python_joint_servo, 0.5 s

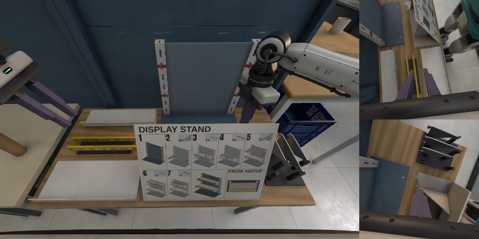R joints 81 43 -81 94 -92 100 -47, 462 -234 180, -12 -4 -99, -98 -14 13, 0. L joints 130 74 -124 107 -62 82 -61, 406 317 280, 1 -34 -94, -100 -1 0, 28. Torso joints 389. Base. Head 0 51. Camera 146 0 592, 63 0 -78, 0 -100 0
right.servo_j([1.415, 0.758, -1.406, 1.646, -1.611, 1.749, -0.827])
right.gripper.move(0.000)
left.servo_j([2.272, 1.298, -2.162, 1.860, -1.075, 1.432, -1.067])
left.gripper.move(0.028)
torso.move(0.389)
base.move(0.000, 0.000, 0.000)
head.move(-0.002, 0.889)

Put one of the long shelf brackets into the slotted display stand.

right.servo_j([1.404, 0.760, -1.396, 1.651, -1.620, 1.749, 0.222])
right.gripper.move(0.080)
left.servo_j([2.270, 1.299, -2.164, 1.861, -1.077, 1.429, -1.068])
torso.move(0.390)
head.move(-0.004, 0.888)
